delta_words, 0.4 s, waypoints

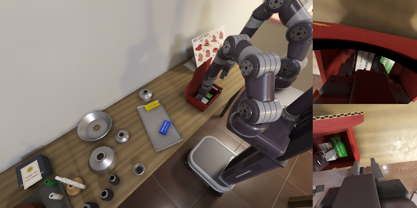R 481 695 791, 0 100 0, 71 0 70, 36. L 332 817 678, 0 100 -1, 71 1 71, 57. Base. Camera 844, -1 79 61, 100 1 0

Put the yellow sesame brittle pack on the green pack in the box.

R right 0 L left 19 up 85 near 21 cw 4 B500500500
